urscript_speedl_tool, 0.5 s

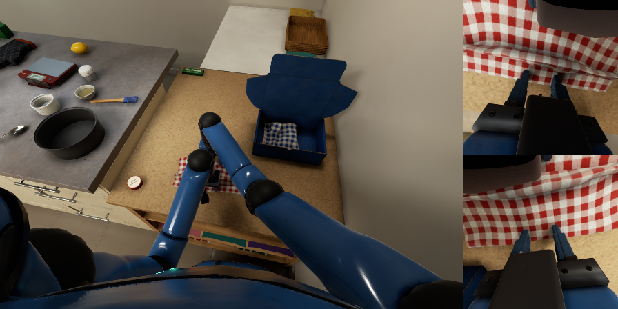R -74 735 458, -1 100 -6, -99 0 12, 44. L -88 735 341, 1 100 10, 99 0 -12, 44. Base. Head 7 56. Camera 753, 0 83 56, 100 0 0

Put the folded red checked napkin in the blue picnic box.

speedl(in_tool([0.001, 0.000, 0.008, 0.00, 0.01, 0.00]), a=5) # right
rq_move(135) # right
speedl(in_tool([0.000, 0.000, 0.006, 0.00, 0.00, 0.00]), a=5) # left
rq_move(136) # left
set_base([0.000, 0.000, 0.000])
set_head([0.00, 0.00])
